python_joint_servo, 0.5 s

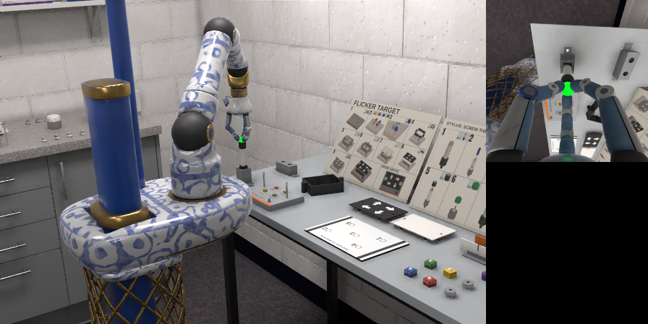R joints -39 40 11 82 -8 58 79, 433 387 176, 0 0 -100, 89 -46 0, 14, tips 0 -13 146, 13 7 146, -14 9 145. Torso joints 573. Base. Camera -596 -1386 712, 48 83 -29, 86 -52 -5
arm.servo_j([-0.673, 0.705, 0.197, 1.434, -0.146, 1.015, 1.382])
arm.gripper.move(0.014)
arm.move_thumb(0.000, -0.013, 0.146)
arm.move_index(0.013, 0.007, 0.146)
arm.move_middle(-0.014, 0.009, 0.145)
torso.move(0.573)
base.move(0.000, 0.000, 0.000)

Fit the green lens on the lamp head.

arm.servo_j([-0.673, 0.696, 0.197, 1.430, -0.143, 1.032, 1.379])
arm.gripper.move(0.000)
arm.move_thumb(0.000, 0.002, 0.138)
arm.move_index(-0.005, -0.003, 0.134)
arm.move_middle(0.004, -0.003, 0.134)
